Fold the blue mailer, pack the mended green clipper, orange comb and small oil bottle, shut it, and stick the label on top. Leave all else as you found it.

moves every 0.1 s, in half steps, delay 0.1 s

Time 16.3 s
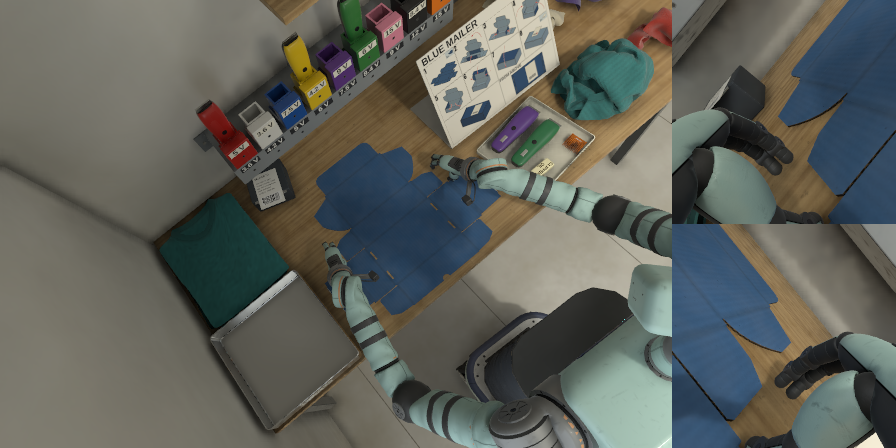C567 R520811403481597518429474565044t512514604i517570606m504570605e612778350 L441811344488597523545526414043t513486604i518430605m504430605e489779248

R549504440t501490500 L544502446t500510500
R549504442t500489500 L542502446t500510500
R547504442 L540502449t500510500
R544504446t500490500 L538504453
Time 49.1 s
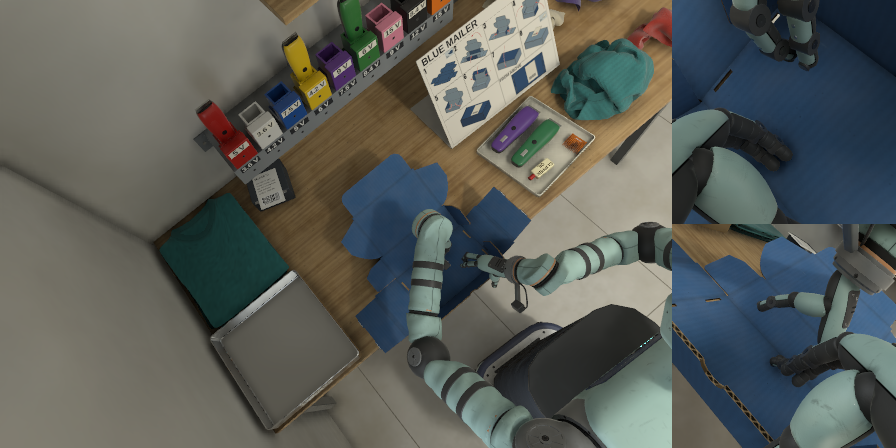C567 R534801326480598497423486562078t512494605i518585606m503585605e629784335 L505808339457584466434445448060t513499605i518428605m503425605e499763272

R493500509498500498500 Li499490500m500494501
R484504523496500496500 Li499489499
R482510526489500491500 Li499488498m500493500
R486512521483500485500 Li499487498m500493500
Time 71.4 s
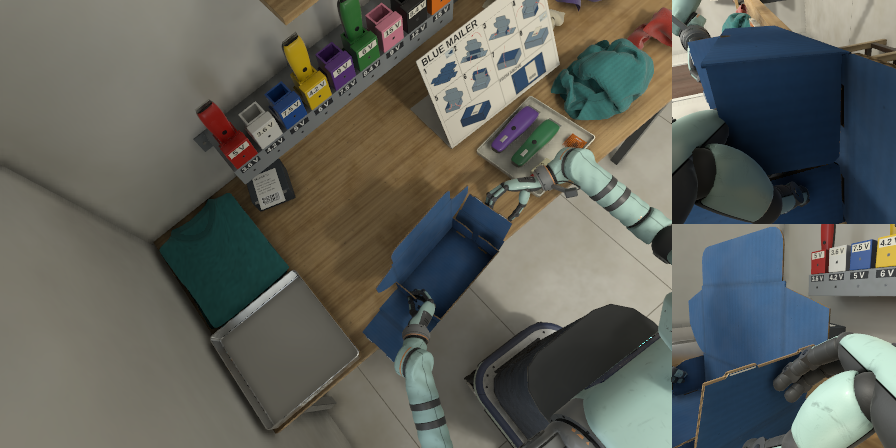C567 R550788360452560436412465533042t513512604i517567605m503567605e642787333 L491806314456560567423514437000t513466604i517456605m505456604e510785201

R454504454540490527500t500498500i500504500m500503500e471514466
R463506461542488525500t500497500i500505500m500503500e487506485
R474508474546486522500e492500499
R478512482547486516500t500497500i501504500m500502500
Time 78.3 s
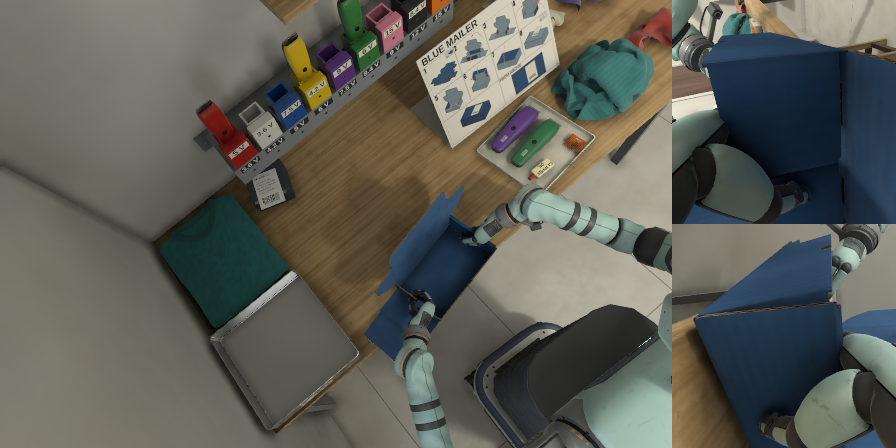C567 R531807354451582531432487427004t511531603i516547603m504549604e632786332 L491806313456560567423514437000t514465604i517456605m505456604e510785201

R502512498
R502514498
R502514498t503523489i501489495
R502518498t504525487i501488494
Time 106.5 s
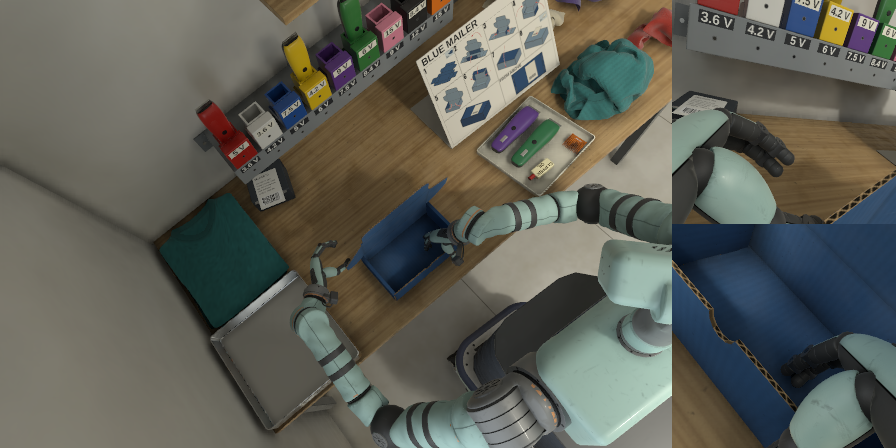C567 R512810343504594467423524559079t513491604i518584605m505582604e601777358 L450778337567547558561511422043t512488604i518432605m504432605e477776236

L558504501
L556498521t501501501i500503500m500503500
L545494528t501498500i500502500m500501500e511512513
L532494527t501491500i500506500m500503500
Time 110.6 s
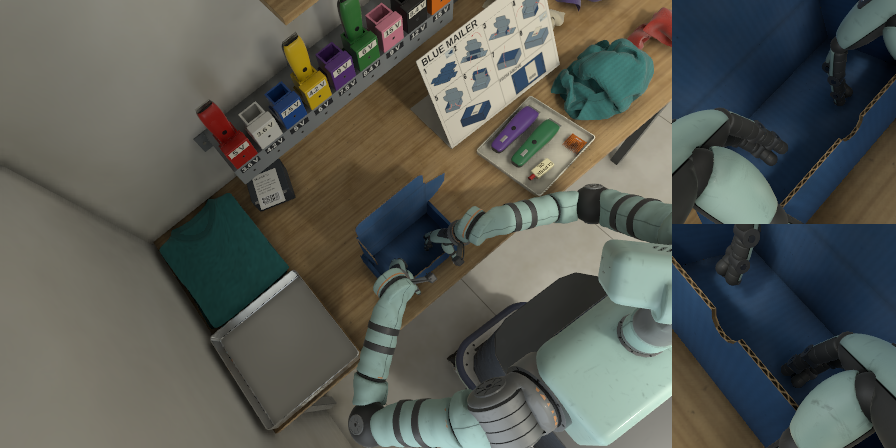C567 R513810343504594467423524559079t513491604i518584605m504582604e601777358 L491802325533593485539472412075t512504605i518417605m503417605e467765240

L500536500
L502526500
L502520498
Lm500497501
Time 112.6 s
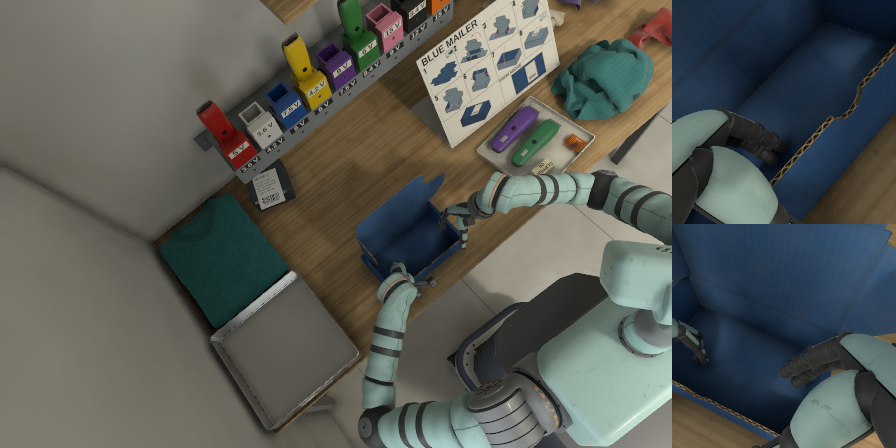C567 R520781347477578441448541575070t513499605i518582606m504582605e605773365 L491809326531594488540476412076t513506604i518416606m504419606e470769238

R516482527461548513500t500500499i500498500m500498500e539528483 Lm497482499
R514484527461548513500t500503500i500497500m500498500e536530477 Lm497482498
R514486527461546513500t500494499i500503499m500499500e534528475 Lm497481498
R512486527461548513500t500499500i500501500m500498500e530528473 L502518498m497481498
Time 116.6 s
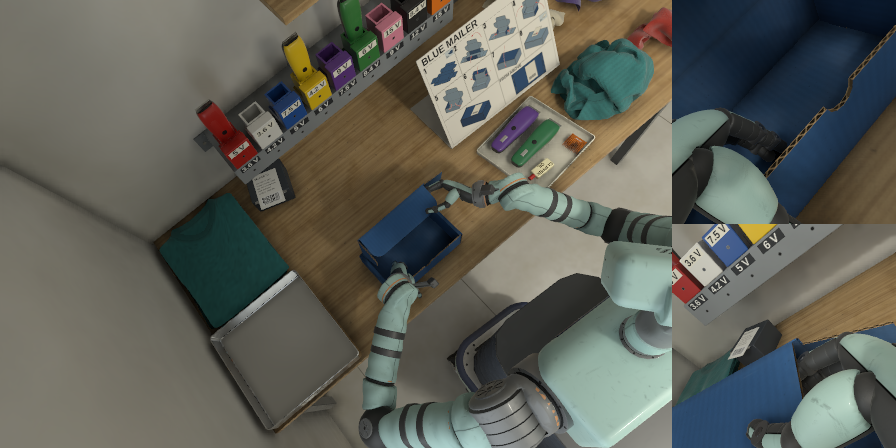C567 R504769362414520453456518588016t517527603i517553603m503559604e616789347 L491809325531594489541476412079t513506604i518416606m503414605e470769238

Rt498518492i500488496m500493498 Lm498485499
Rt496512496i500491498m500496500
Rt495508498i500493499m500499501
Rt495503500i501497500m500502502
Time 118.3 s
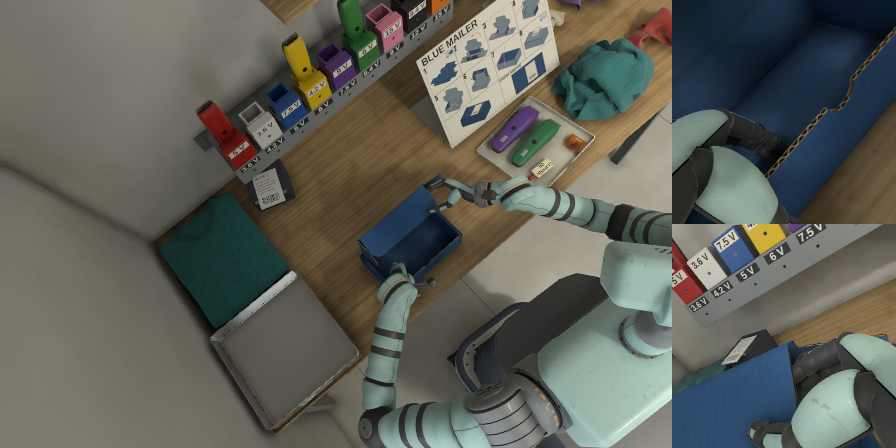C567 R507770363416525452454514588021t516523604i518555605m504559605e620787351 L491809325531594489540476412078t513506604i518416606m504415605e470769238

R571504556514482503500t499499500i500502500m500501500
R576510566525484514500t498495500i500506500m500505500
R562514567531488515500t498494500
R527514560529492508500t497492500i500507500m500506500
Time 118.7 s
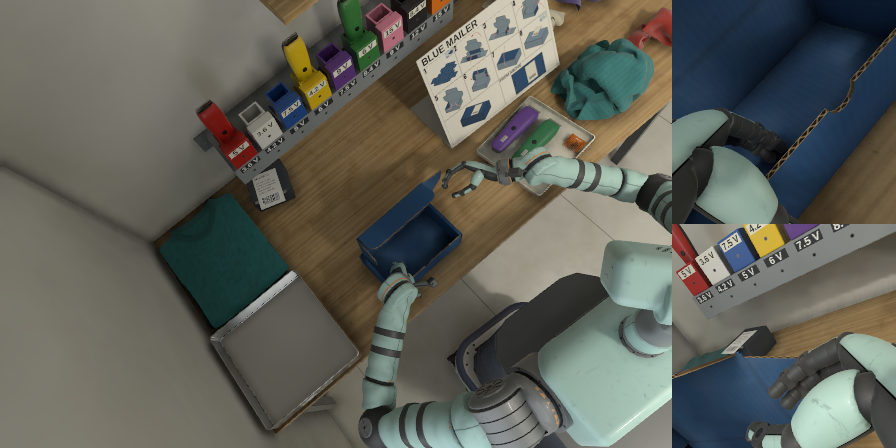C567 R522771374422529444443504582025t516521604i518558605m504560605e639778364 L491809326531594489541476412078t513506604i518416606m503415605e470769238

R487516559522496500500t498495500i500503500m500502500
R452520574515500491500t498495500i500504500m500503500
R440520579513502487500t499496500i500504500m500503500
R451514560511502485500 Lm498485498
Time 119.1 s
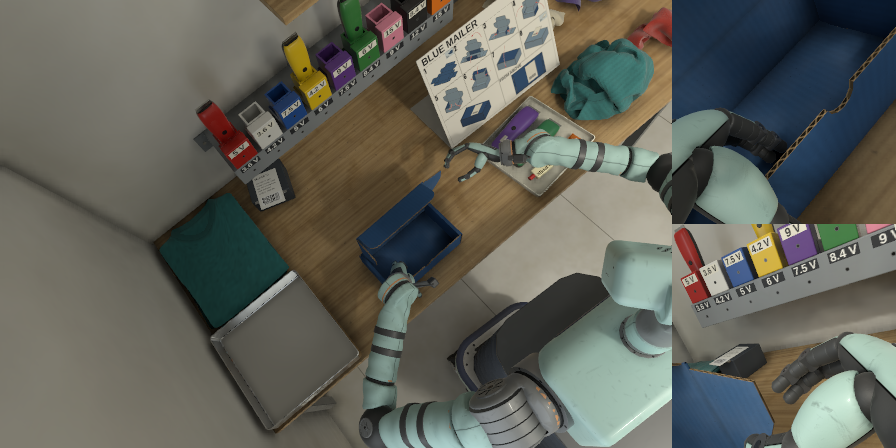C567 R522775389424538447440490579037t513514604i518564605m504565605e639769372 L491809326531594489541476412078t513506604i518416606m503415605e470769238

R456508526509502487500i500502500 Lm498485498
R447502486
R453500464
R481502463
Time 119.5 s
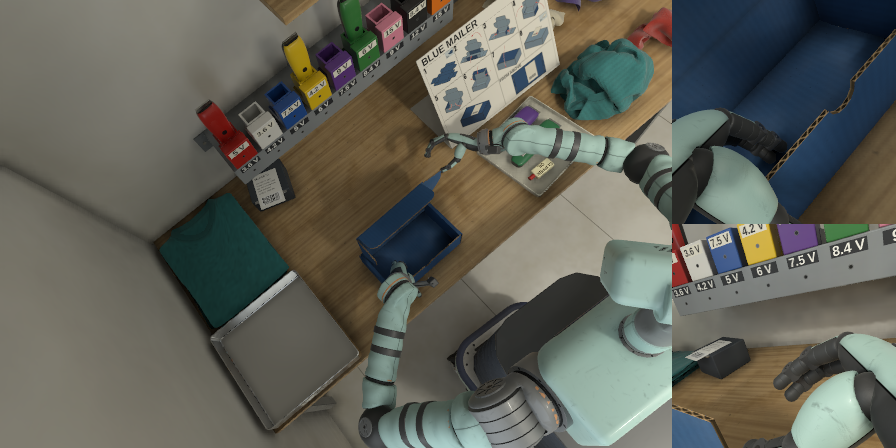C567 R511777395427547450440489579043t513511604i518568605m504567605e627766376 L491809326531594489541476412078t513506604i518416606m503416605e470769238

R509504463m500501500
R528506454t500499500
R527508444t501497501i500501500m500502501 Lm498484499
R513510441t501496501
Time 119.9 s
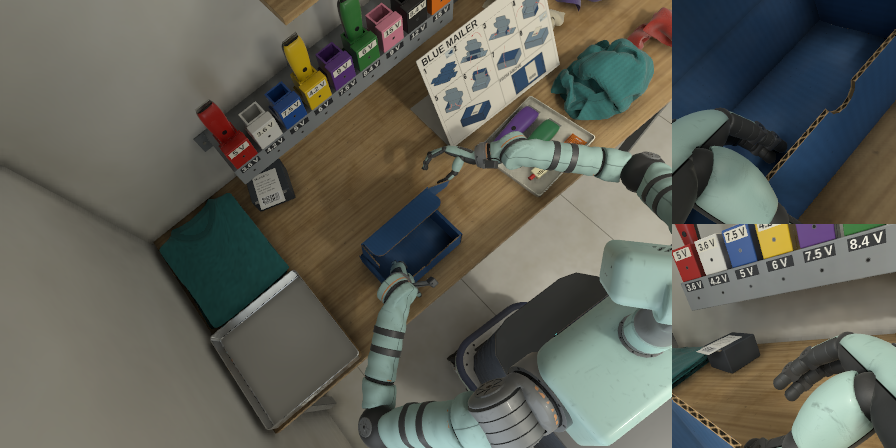C567 R512778386427547451440489579042t512513604i518568605m504568605e629771372 L491809326531594489540476412078t513506604i518416606m503416605e470769238

R493508444m499500500
R472500452m500499500
R461496463t500499500i500499500
R462494473t501506499i500496500m500498500 Lm499484499
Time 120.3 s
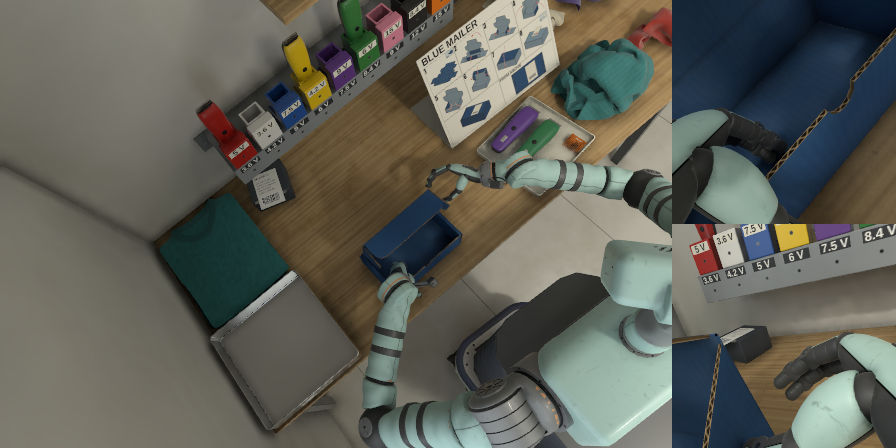C567 R511780374426547451440489579044t512512605i518568605m503569605e628778365 L491809326531594489541476412078t513506604i518416606m503415605e470769238

R466494483t501515498i500491499m500496499
R473496490t502524494i500485497m500492498
R479498492t503529490i499481495m500490497
R481500492t503523492i499484496
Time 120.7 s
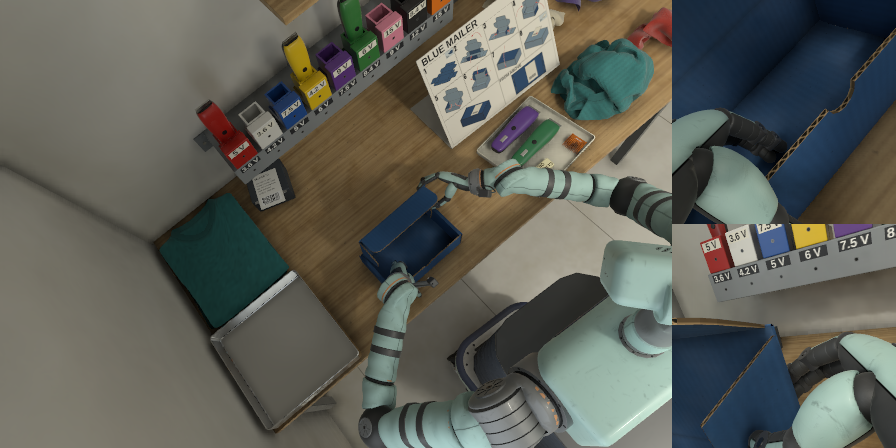C567 R505779370427547451440489579029t512522604i518563605m503565605e621779362 L491809326531594489541476412078t513506604i518416606m503416605e470769238

R481498494t503517493i500483495m500491498
R481498494t502511497i500483496m500491499
R483498493i500484495
R485498493t502509497i499485495m500494499
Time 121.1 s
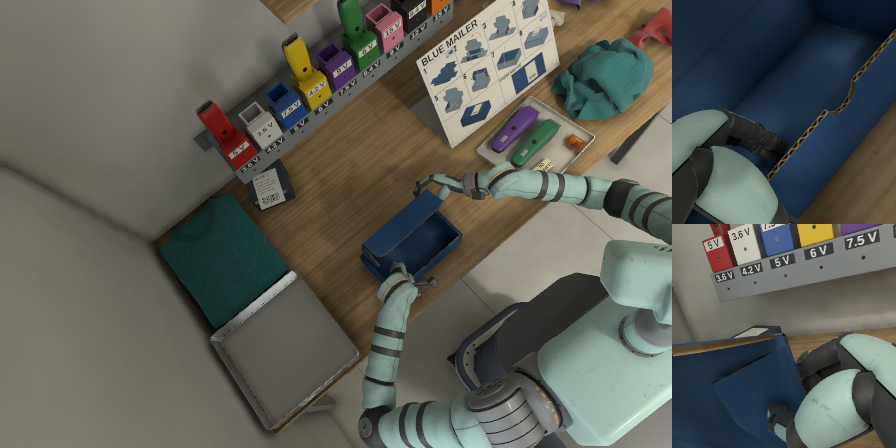C567 R501779369426547451440489580002t513539598i517552603m503555602e618780361 L491809326531594489541476412078t513506604i518416606m503416605e470769238

R485498491t502512495i500485494m500493498 Lm499484498
R487498491t503513495i500485495
R489498493t503514494m501492498 Lm499491500
R489498493i499485494 Lm499496501
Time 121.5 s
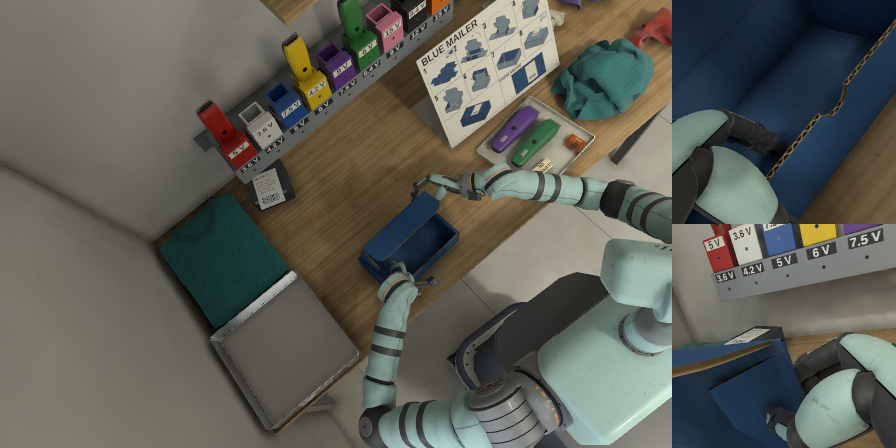C567 R499779369426547451440489580001t512538600i518550603m503553603e616780361 L491809326530595489541477412080t513506604i518416606m503406603e470769238

Rt503515493i499483493m501491497 Lm499501503
R494498495 Lm499506503
Lm498509504
Lm498512505
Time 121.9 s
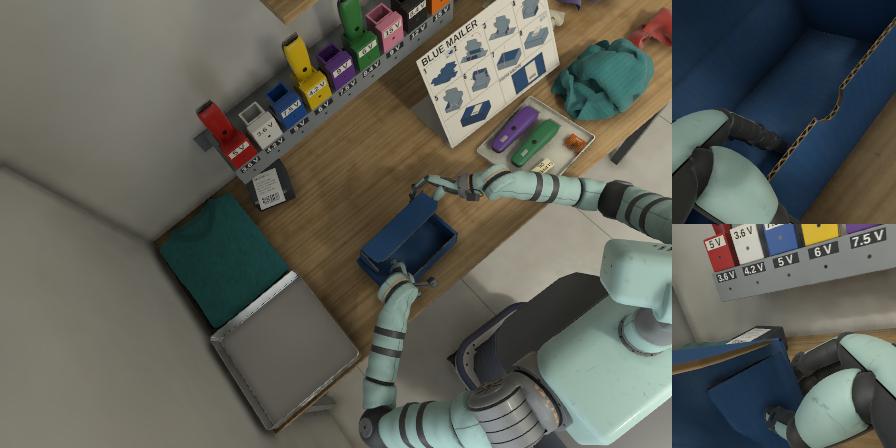C567 R498779368426547451440489580000t512538601i521549604m504552604e615780361 L491809326530595490541477412080t513506604i518416606m504400602e471769237

Ri495485493m500491496 Lm498515505
Lm498518505
Lm498520505
R501502494t503509497i500491497m500495498 Lm498523505
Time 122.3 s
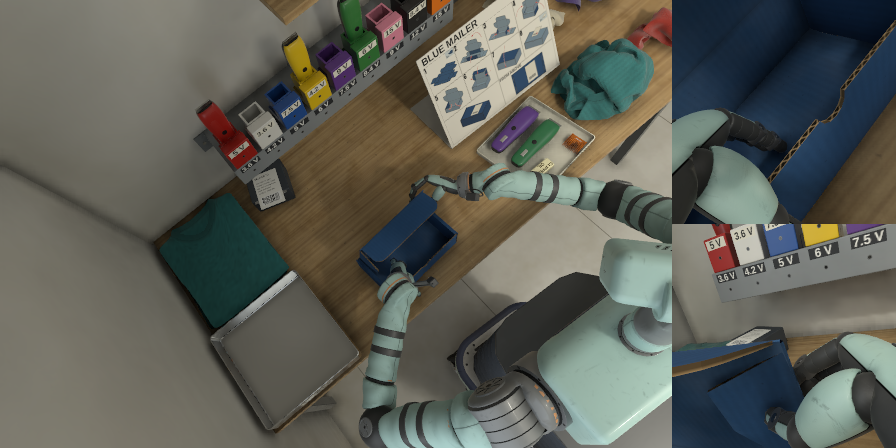C567 R498778368426547451440489580001t511537601i516549604m504552604e615780361 L490809326530595490541478411080t513506604i518416606m504401603e471769237

R509504489t501501500i503498500m500499500 Lm498526504
R517504489t501499500i503500500m500501500 Lm498528504
R522504494t501498500i502501500m500501500 Lt500499500m498519504
R528502504t500500499i501499499m500499499 Lt500495501i500502500m499506502
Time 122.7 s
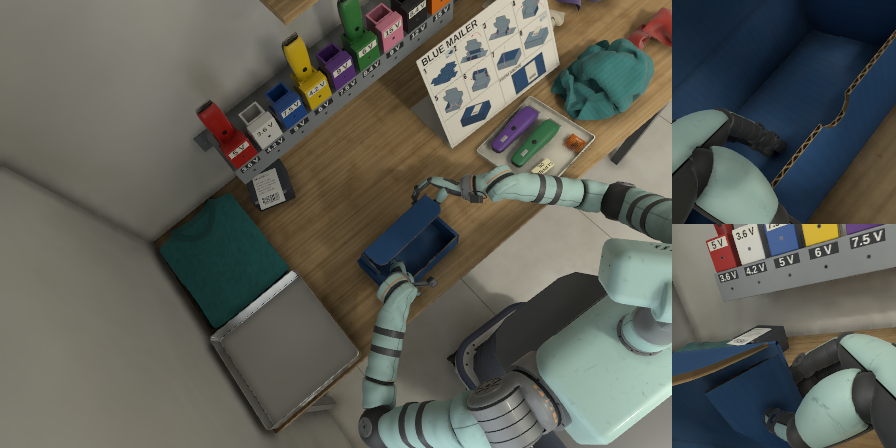C567 R501779367426547451440489579005t512536601i519552605m504554605e617781360 L490809326530595490540478411080t513507604i518416606m505412604e471769237

R535502515t500501499i500498499m500498499 Lt500495501m499498501
R546500528500500496500t500496500i500502499m500502499 L504510496t500497501i500501500
R564498541501500490500t500483502i500510500m500510499 L504498496t500501500i500498500
R584498543503502484500t500487503i499506500m500506500 L504486498t500504499i500496499
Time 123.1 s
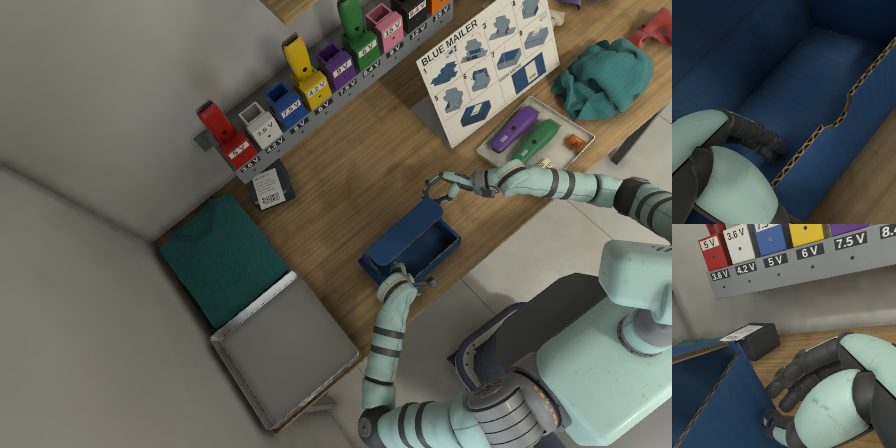C567 R509779371427548451440490579010t512533601i520556605m504556604e624780362 L491809326532594488540475412075t513504605i518418606m505416605e470769238

R603498536504504474500t500485503i498510501m499509501 L502478498t500504499i500496499
R615498531505504467500t501493501i498504500m499503500 L503454494t500502500i500499500m499501500
R615500531505504465500t501490500i498508500m499508500 L507418483
R603502536509504469500t501489500i499508500m500508500 L506406475502504500500t500497501i500503501m500503500e469450495
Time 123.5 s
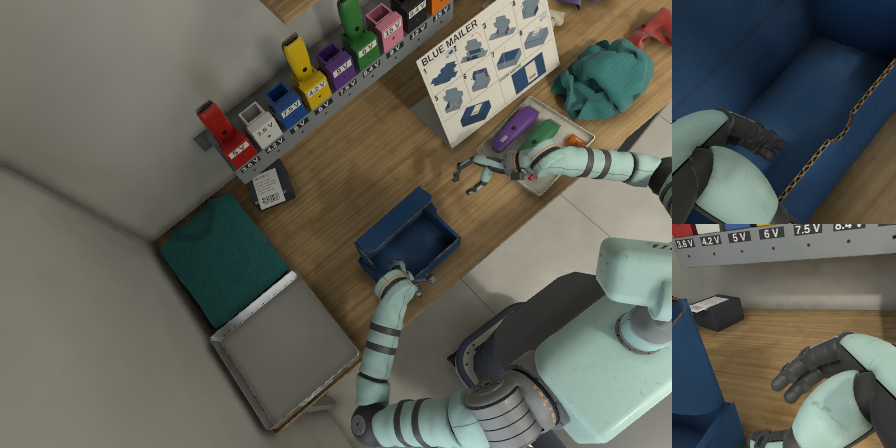C567 R532780380437564455442500581035t512517604i519565605m503565605e643772369 L491802325533593486540473412080t513508604i518414605m504413606e468766239

R588504545520500472500m500506500 L500422472506510500500t500495501i500504501m500499500e480460482
R579508552526498476500 L491448469512520501500t500499500i500501500m500501500
R573510554528498478500i500501500 L479468460522532504500t500499500m500500499
R571512552530496479500 L466480451529538506500t500499500i500501500m500502500
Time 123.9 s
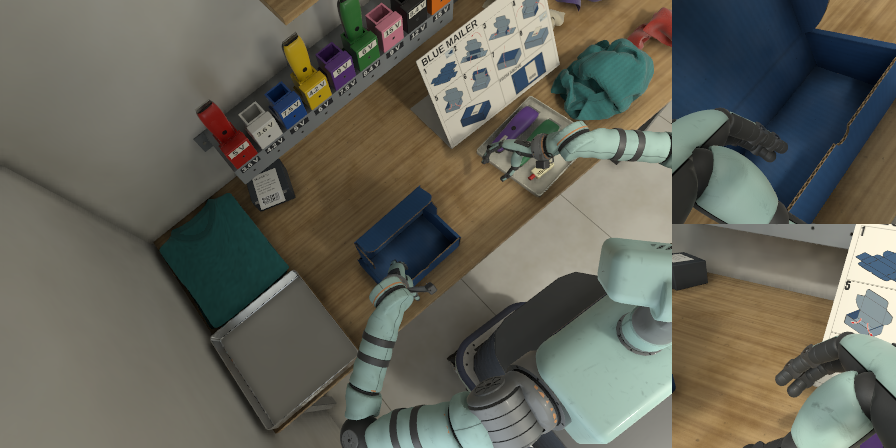C567 R552783391451581467442498582052t513508604i518572605m503572605e658759372 L490787319530595489530480407076t513504605i518417606m504414605e463757233

R568514551530496479500 L457486443531540505500t500497500i500503500m500503500e534498403
R564518549530496479500 L453490446533542507500t500496500i500504500m500505500e543508414
R562520551530496479500 L450494454533542507500i500503500m500505500e543514434
R561522553530498479500 L449498464531540507500t500497500i500503500m500505500e537520459
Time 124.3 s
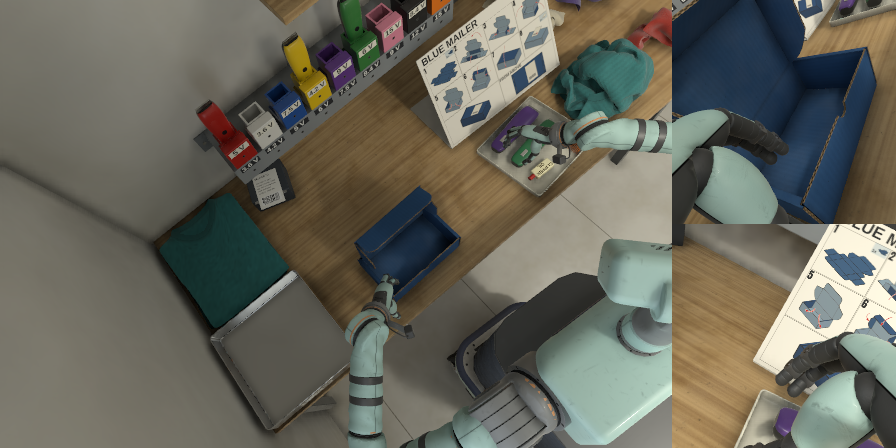C567 R567787403465593486439489578052t513507604i518572605m503572605e667751371 L481785308525597504499504400069t513501605i517420606m504418605e470756213

R556526552530498479500 L448502472531540507500t500497500i500503500m500505500
R552528552530498479500 L444502481533542507500t500497500i500503500m500505500
R548530550528498480500 L439502489533542507500t500497500i500503500m500504500
R538524541523498482500 L436502497531542509500t500497500i500503500m500504500
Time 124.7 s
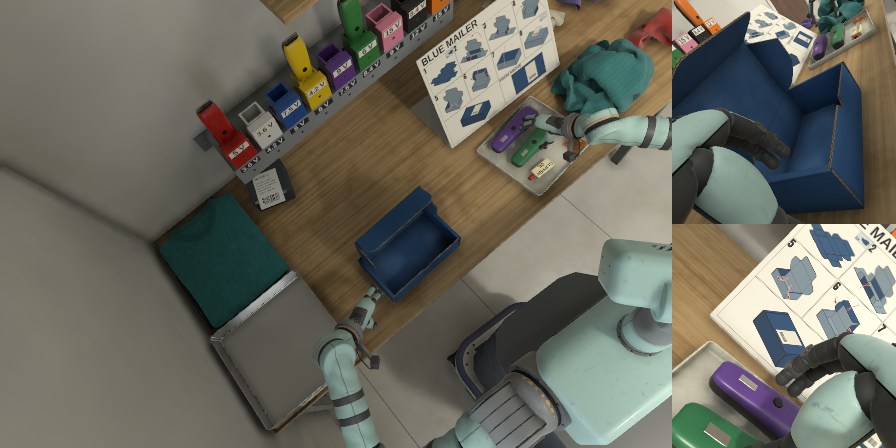C567 R579793416480598507435481573052t513507604i518572605m503572605e672748369 L468785303524595520469527409062t513498605i517423606m504424605e476761208

R518512521513498491500 L432504504531540509500t500497500i500503500
R504502504 L444504505527532506500t500497500i500503500
L474502502514516503500t500499500i501500500
Lt500498500i500501500m500502500
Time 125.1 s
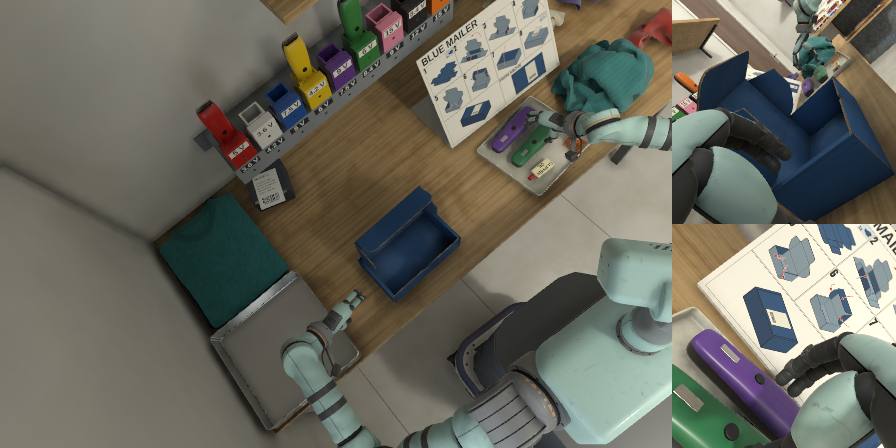C567 R583796420486598515433479571052t513507604i518572605m503572605e673749368 L455786304527590534445543428055t513495605i517427606m504427605e473765217

L504498498498500502500i500501500m500501500
Lt500498500m500501500
Lt499500500i500500499m500499500
Lt500499500i500501500m500501500
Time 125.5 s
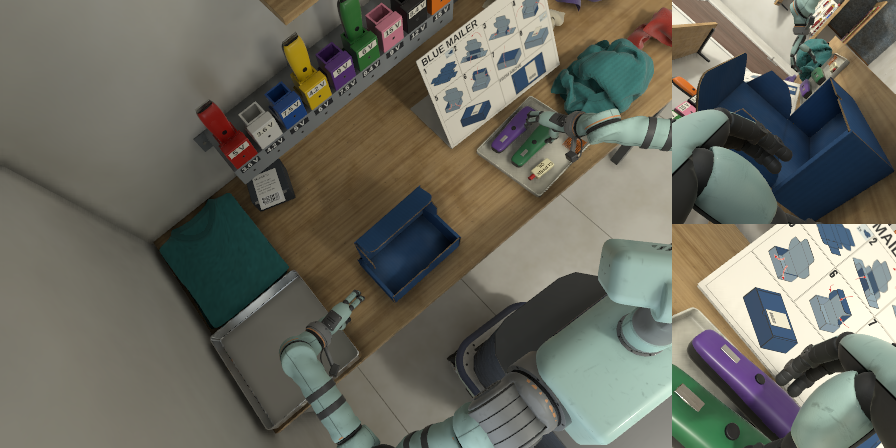C567 R583796420486598515433479571052t513507604i518572605m503572605e673749368 L455786304526591534445542428053t513494605i518427606m504428605e473765218

R502496498 L502498498t500498500
R504496496 Lt500500499m500499500
Lm500499500
Lt500501500
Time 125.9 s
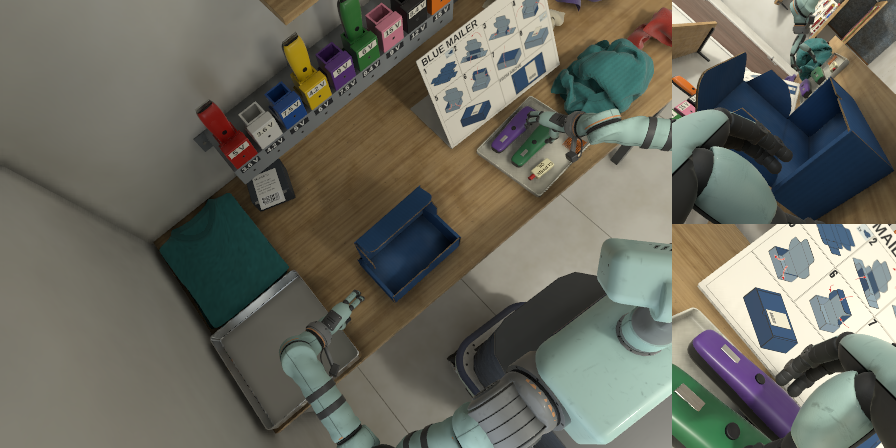C567 R583796420486598515433479571052t513507604i518572605m503572605e673749368 L455786304526591533445542428052t513493604i518428606m504428605e473765218

hold
R500500500t500498500i500502500m500502500
R502520498
R504542496
R504548496t500498500i500501500
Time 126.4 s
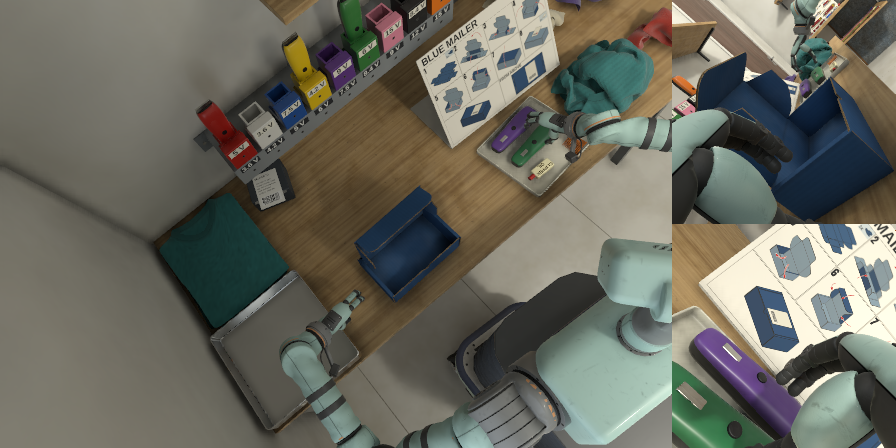C567 R583798420486598515433479571055t513506604i518573605m503573605e673750368 L455786304526591533445542428053t513494605i518428606m504428605e473765218

R504544496i500501500
R502536498500498500500
R502526498
R502514498
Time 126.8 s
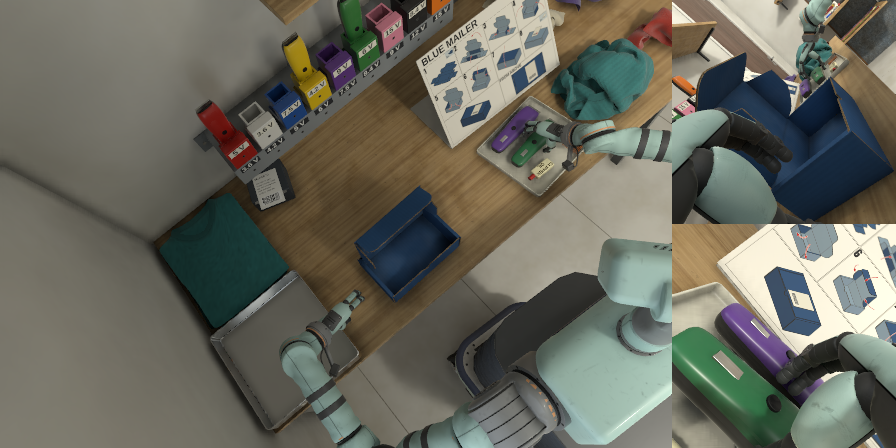C567 R583808419486598515432479571057t513504604i518574605m503574605e672756365 L455786304526591533445542428053t513494605i518428606m504428605e473765218

hold
hold
Rt500503500i500497500m500498500
Rt500508500i500492500m500492500
Rt500512500i500488500m500488500
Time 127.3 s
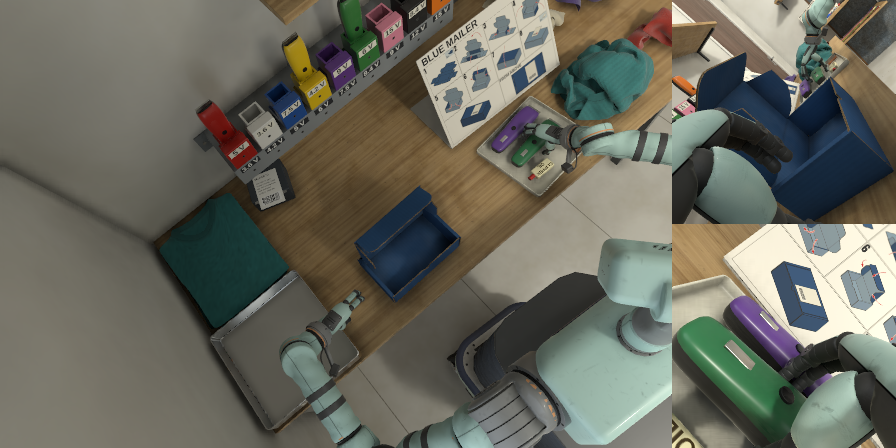C567 R584810419486598515432479570057t513505604i518574605m503574605e671757365 L455786304526591533445542428053t513494605i518428606m504428605e473765218

Rt500512500i500488500m500488500
Rt500503500i500499500m500501500
Rt501515498i499493499m500498499
Rt502527494i499486497m500494498
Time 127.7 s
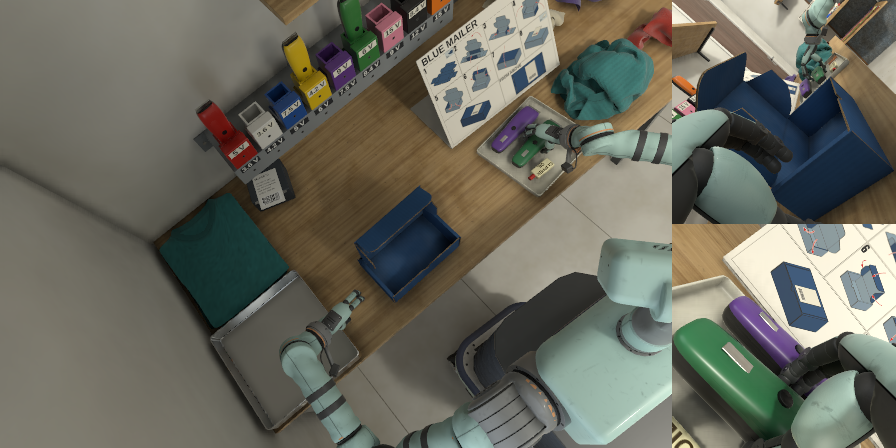C567 R583810419486598515432479570044t513510605i518566606m503568605e671757365 L455786304526591533445542428053t513494605i518428606m504428605e473765218

Rt502531492i499482496m500491498
Rt502532491i500479495m500488497
Ri500478495m501487497
hold
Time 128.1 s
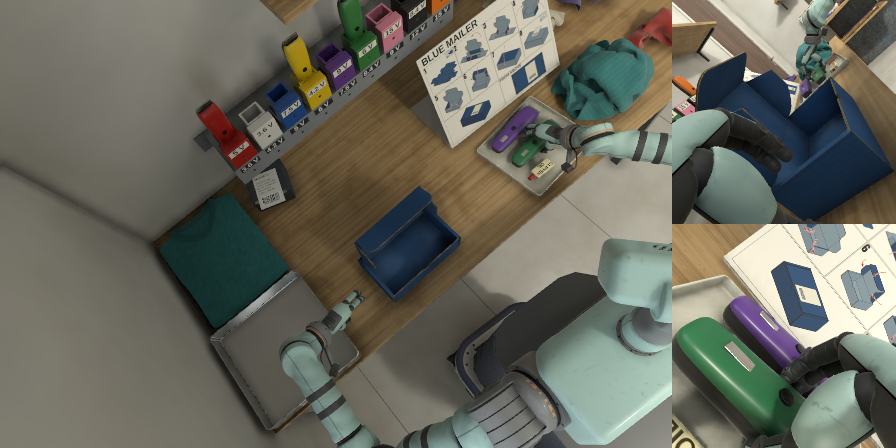C567 R584810419486598515432479570041t513513605i518566605m503567605e671757365 L455786304526591533445542428053t513494605i518428606m504428605e473765218

hold
hold
R500488498
R500474498
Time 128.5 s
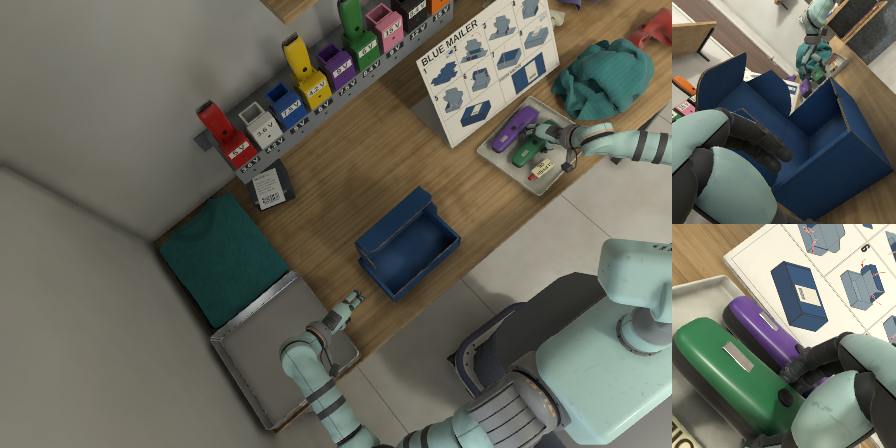C567 R584810419486598515432479571041t513512605i518565605m504567605e671757365 L455786304526591533445542428053t513494605i518428606m504428605e473765218

R500456498
R498442494
R493424491
R489418491
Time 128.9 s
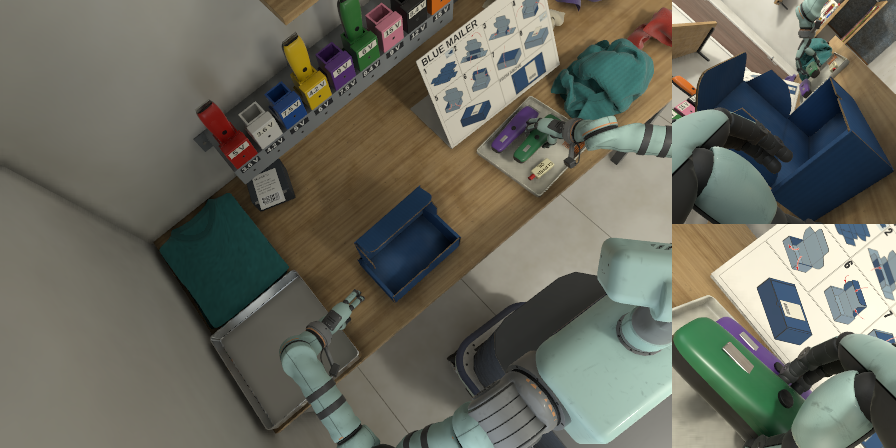C567 R583800418486598515432479570041t513512605i519565605m504567605e673753366 L455786304526591533445542428053t513494605i518428606m504428605e473765218

R493444493
hold
hold
hold
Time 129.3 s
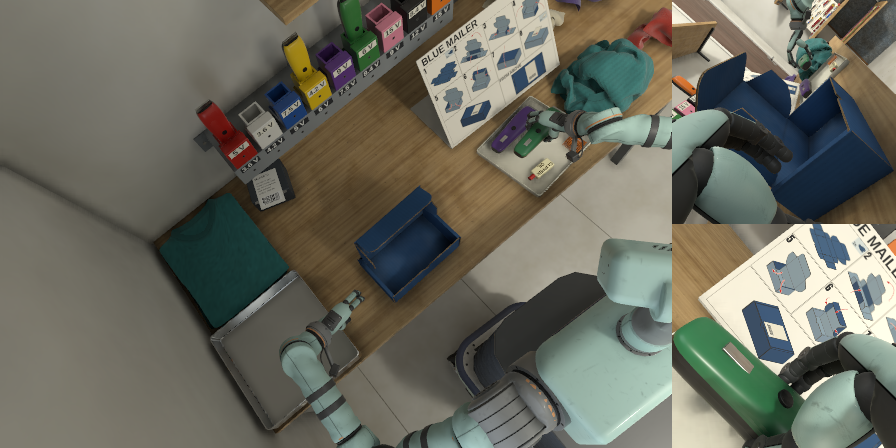C567 R582791417486598515432479570041t513512605i519565605m504567605e673747369 L455786304526591533445542428053t513494605i518428606m504428605e473765218

hold
hold
Rt503533490i499480495
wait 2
R461490465500502500500
R420488432
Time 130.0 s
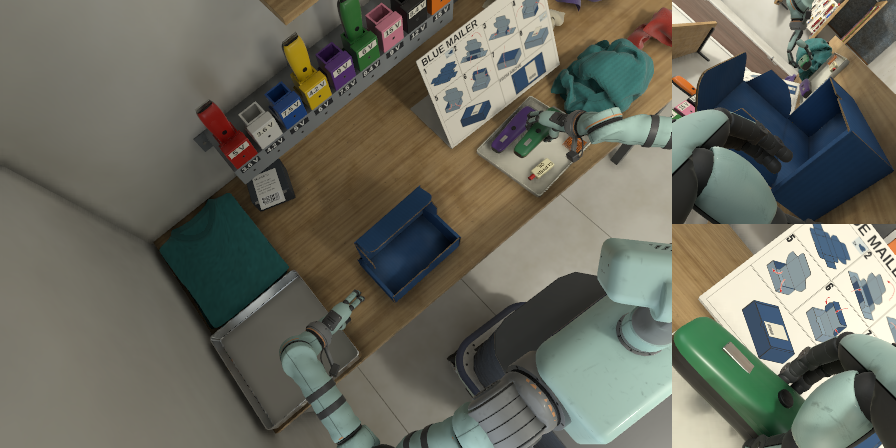C567 R581791417486598515432479571041t513512605i519565605m504567605e673747369 L455786304526591533445542428053t513494605i518428606m504428605e473765218

R405486422500502500500
R407486417500502500500
R412486411500502500500
R420488406500502500500
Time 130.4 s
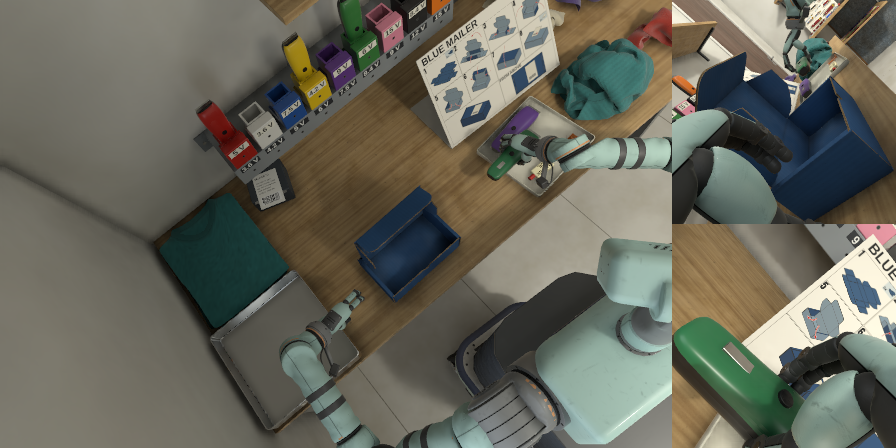C567 R560789399486598515434480572041t513512605i519565605m504567605e659760372 L455786304526591533445542428053t513494605i518428606m504428605e473765218

R426488404
R427488400500502502500
R431490397
R435492397500502500500
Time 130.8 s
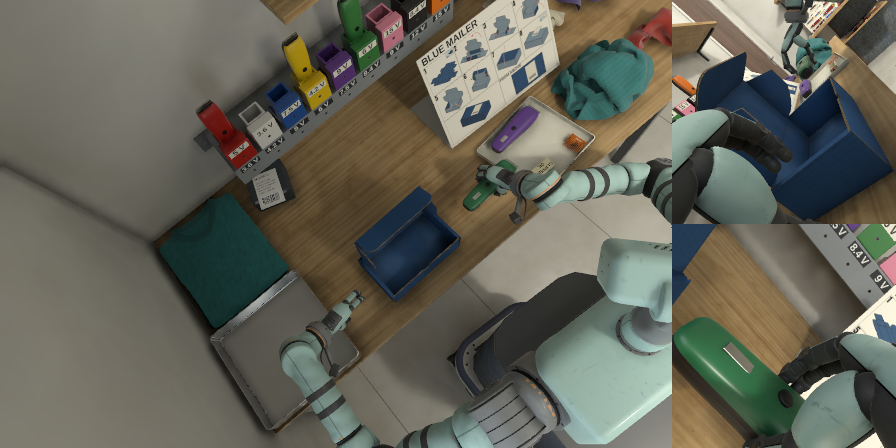C567 R543788378486598516435479573041t513512605i519565605m504567605e637773369 L455786304526591533445542428053t513494605i518428606m504428605e473765218

R441490393e397544442
R445492390500502500500t504532490m499488497e400538434
R436494401e402524434
R423496416500502500500e401506440
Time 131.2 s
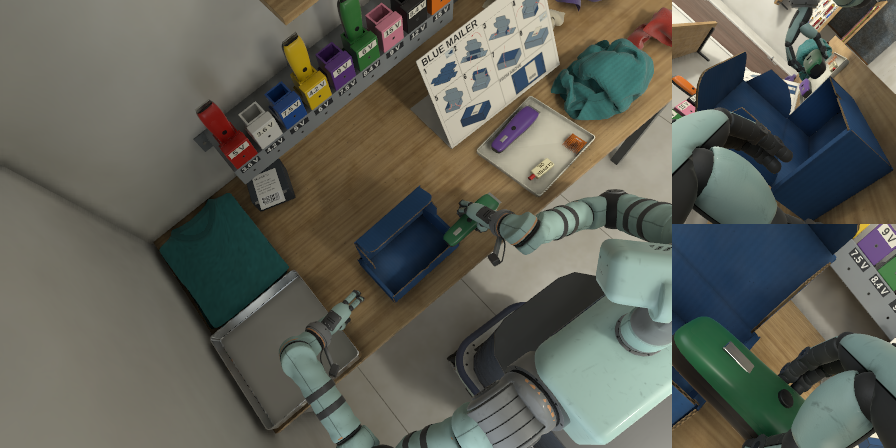C567 R529787354486598516436479574041t514512605i519565605m504566605e614783356 L455786304526591533445542428053t513494605i518428606m504428605e473765218

R410496427e402488450
R406498436e406476460
R418500451498500502500e420462485
R429502472498502502500e433448516
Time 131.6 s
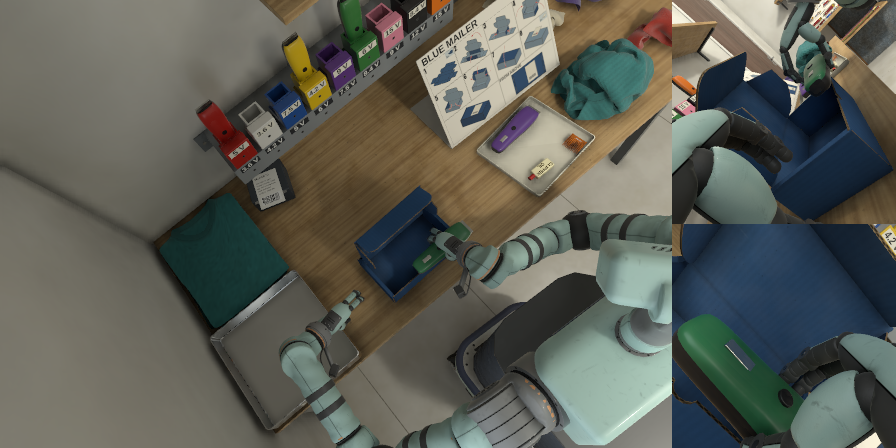C567 R509787339487598516437479575041t515512605i518565605m503566605e593782344 L455786304526591533445542428053t513494605i518428606m504428605e473765218

R436512503e444430545
R438522529e454426552
R446530545e469442539
R456538546e480462522
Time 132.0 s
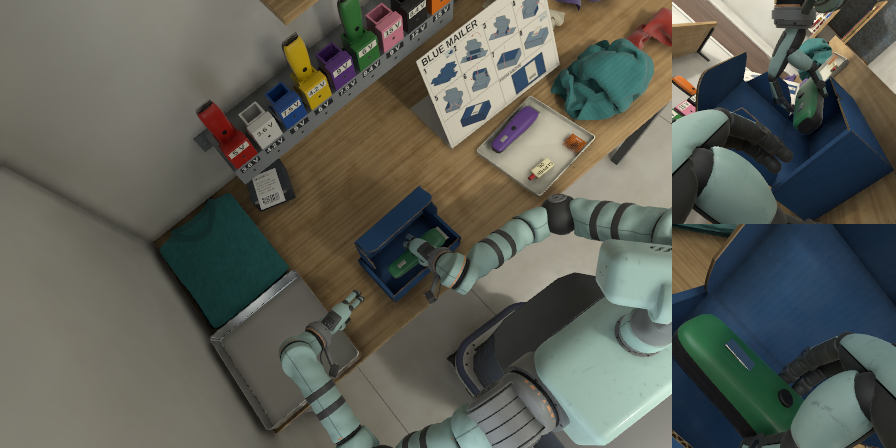C567 R494791340487598517438479576041t515512605i518565605m503566605e580769350 L455786304526591533445542428053t513494605i518428606m504428605e473765218

R471546537t501532490e489480511
R484552527e494492502
R494548519e498498498
R499542512e500502496
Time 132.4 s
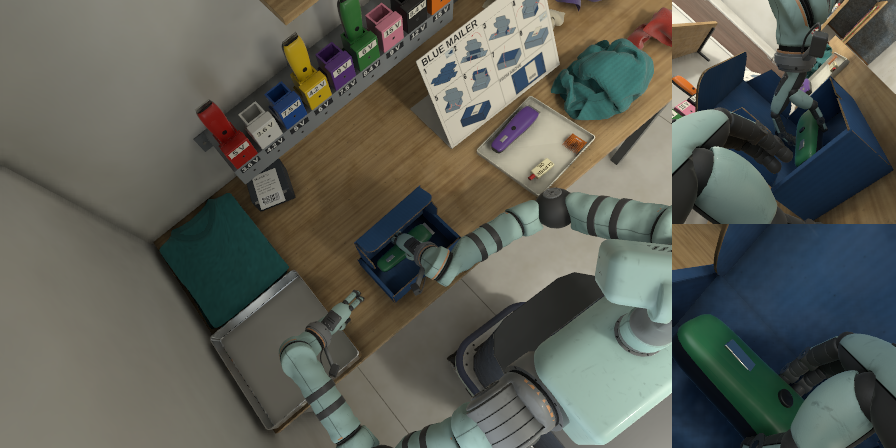C567 R487803346487598516438479576041t515512605i518565605m503566605e577764352 L455786304526591533445542428053t513494605i518428606m504428605e473765218

R502534506e500504496
R504524502e498504496
R504512502
R504502502500500500500t500525494i499485497m501492498
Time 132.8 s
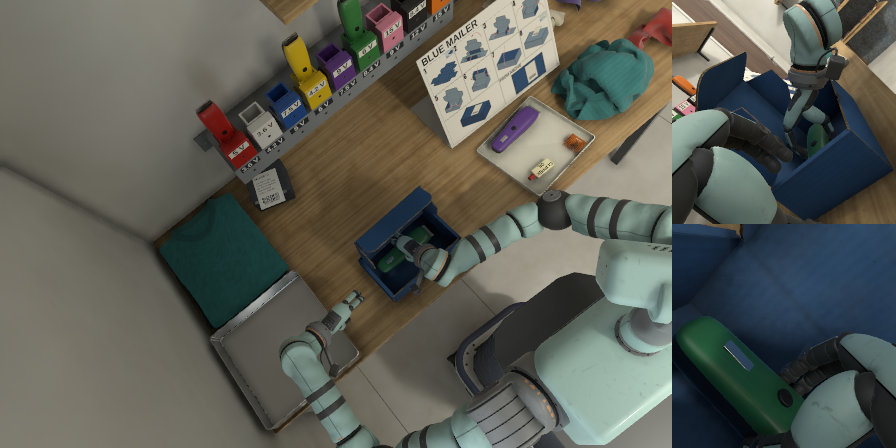C567 R487810347487598516438479576041t514512605i518565605m503566605e577765352 L455786304526591533445542428053t513494605i518428606m504428605e473765218

Rt500509499i500495499m500497499
Rt500499500i500501500m500501500
Rt500498500i500501500
Rt500498500i500501500m500501500
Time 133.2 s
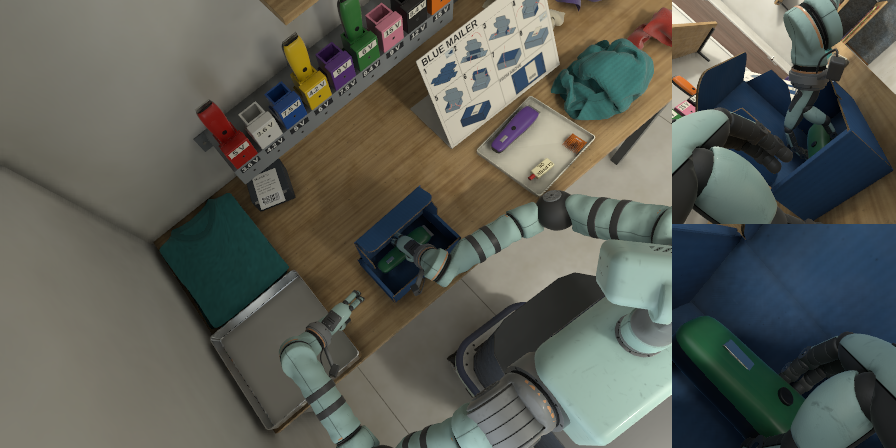C567 R487810347487598516438479576044t515511605i518567605m503568605e577765352 L455786304526591533445542428053t513494605i518428606m504428605e473765218

Rt500498500i500502500m500502500
Rt500495500i500504500m500505500
Rt499497500
R502494500502500502500t499499500i500501500m500502500
